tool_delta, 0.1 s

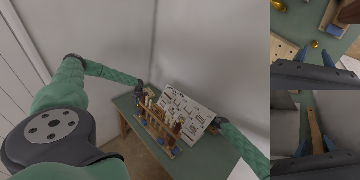R 540 786 621, -29 60 74, 76 -32 56, 56. L 27 754 782, -1 100 0, -71 -1 -70, 48. Base. Camera 837, 0 62 79, 100 0 0

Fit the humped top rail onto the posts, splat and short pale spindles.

R500500521500500500500 L500500500 B500500500
